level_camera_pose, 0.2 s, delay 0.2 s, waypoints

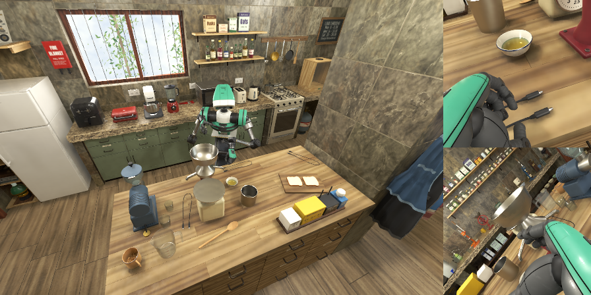R -98 810 1417, 81 10 -58, -58 -3 -81, 96, tips 15 -12 123, 21 106 124, 4 106 125, -13 107 122, -28 104 102. L 50 1110 1293, -40 90 -17, -41 0 91, 10, tips 17 -29 106, 18 -65 108, 6 -44 74, -10 -40 66, -22 -39 60. Base. Camera 1155, 0 58 81, 100 0 0
R476702604581510442442497419096t500500500i500500500m500500500r500500500l500500500 L513778573460590483459500591010t500500500i500500500m500500500r500500500l500500500 B500500500

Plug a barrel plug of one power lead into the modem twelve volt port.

L507784568459589482460500592010i499500500
